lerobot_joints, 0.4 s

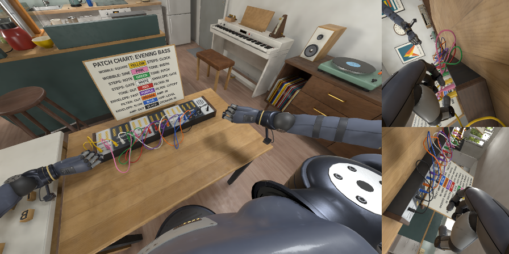R joints 78 102 -110 123 -138 -15 132, 463 -373 173, 93 -10 -34, 11 99 2, 19, tips 17 23 107, 17 71 108, 6 43 75, -10 40 66, -22 39 59. L joints 35 68 -61 90 -21 45 -2, 534 266 77, 81 -45 -37, 48 88 0, 12, tips 16 -28 106, 17 -65 108, 6 -45 69, -10 -41 60, -22 -40 54. Torso joints 659. Base. Camera 121 -28 604, 58 -24 -78, -38 -93 0
{"right_j1.pos": 78.0, "right_j2.pos": 102.1, "right_j3.pos": -110.4, "right_j4.pos": 122.6, "right_j5.pos": -138.2, "right_j6.pos": -15.0, "right_j7.pos": 131.9, "right_grip.pos": 20, "right_thumb_x.pos": 17.1, "right_thumb_y.pos": 22.9, "right_thumb_z.pos": 106.6, "right_index_x.pos": 16.8, "right_index_y.pos": 70.8, "right_index_z.pos": 107.6, "right_middle_x.pos": 6.2, "right_middle_y.pos": 43.2, "right_middle_z.pos": 74.6, "right_ring_x.pos": -10.0, "right_ring_y.pos": 39.9, "right_ring_z.pos": 66.0, "right_little_x.pos": -21.6, "right_little_y.pos": 38.9, "right_little_z.pos": 59.3, "left_j1.pos": 35.5, "left_j2.pos": 67.9, "left_j3.pos": -61.5, "left_j4.pos": 89.6, "left_j5.pos": -21.0, "left_j6.pos": 44.6, "left_j7.pos": -1.6, "left_grip.pos": 12, "left_thumb_x.pos": 16.3, "left_thumb_y.pos": -28.5, "left_thumb_z.pos": 105.9, "left_index_x.pos": 17.4, "left_index_y.pos": -65.5, "left_index_z.pos": 107.7, "left_middle_x.pos": 6.5, "left_middle_y.pos": -44.6, "left_middle_z.pos": 68.9, "left_ring_x.pos": -10.2, "left_ring_y.pos": -41.3, "left_ring_z.pos": 60.1, "left_little_x.pos": -21.9, "left_little_y.pos": -39.8, "left_little_z.pos": 54.2, "t1.pos": 659.1, "forward.pos": 0.0, "left.pos": 0.0, "turn_left.pos": 0.0}

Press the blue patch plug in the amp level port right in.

{"right_j1.pos": 78.1, "right_j2.pos": 102.0, "right_j3.pos": -110.5, "right_j4.pos": 122.6, "right_j5.pos": -138.1, "right_j6.pos": -15.0, "right_j7.pos": 131.9, "right_grip.pos": 20, "right_thumb_x.pos": 16.7, "right_thumb_y.pos": 22.0, "right_thumb_z.pos": 107.0, "right_index_x.pos": 16.8, "right_index_y.pos": 71.2, "right_index_z.pos": 107.6, "right_middle_x.pos": 6.4, "right_middle_y.pos": 43.3, "right_middle_z.pos": 74.0, "right_ring_x.pos": -10.0, "right_ring_y.pos": 39.8, "right_ring_z.pos": 66.1, "right_little_x.pos": -21.0, "right_little_y.pos": 39.1, "right_little_z.pos": 59.2, "left_j1.pos": 31.2, "left_j2.pos": 82.3, "left_j3.pos": -58.3, "left_j4.pos": 107.2, "left_j5.pos": -14.7, "left_j6.pos": 40.1, "left_j7.pos": -2.1, "left_grip.pos": 11, "left_thumb_x.pos": 17.0, "left_thumb_y.pos": -28.9, "left_thumb_z.pos": 106.4, "left_index_x.pos": 17.2, "left_index_y.pos": -66.2, "left_index_z.pos": 107.8, "left_middle_x.pos": 6.5, "left_middle_y.pos": -43.5, "left_middle_z.pos": 73.5, "left_ring_x.pos": -10.1, "left_ring_y.pos": -40.2, "left_ring_z.pos": 64.9, "left_little_x.pos": -20.8, "left_little_y.pos": -38.8, "left_little_z.pos": 59.0, "t1.pos": 659.2, "forward.pos": 0.0, "left.pos": 0.0, "turn_left.pos": 0.0}
